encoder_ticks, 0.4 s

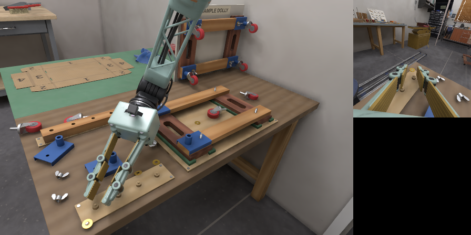R joints -4 69 85 54 80 22, 721 322 851, -51 76 -41, 83 56 0, 33. Torso joints 180. Base. Camera 357 417 1297, 64 -55 -54, -62 -79 7
1998,2837,3019,2659,2955,2303,33,180,0,0,2048

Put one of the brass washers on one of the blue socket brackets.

1990,2842,3029,2675,2945,2290,33,180,0,0,2048
